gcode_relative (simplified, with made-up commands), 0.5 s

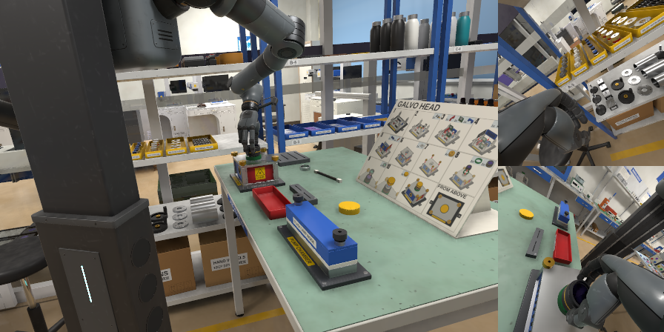R 464 -186 129, 0 0 -100, -100 -2 0, 54, tips 17 11 124, 27 82 125, 6 82 125, -13 41 66. L 301 375 88, 0 -1 -100, -71 -70 1, 12, tips 16 -32 123, 25 -61 124, 6 -61 125, -13 -40 67. Base. Camera -589 -522 377, 91 31 -28, 30 -95 -8

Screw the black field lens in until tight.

T1 G91 G1 X-0.4 Y0.0 Z-0.5 A0.1 B0.1 C-1.3 S33.7
T1 M100 (thumb) 0.1 5.6 0.0
T1 M100 (index) 0.2 -4.8 0.0
T1 M100 (middle) 0.0 -5.6 0.8
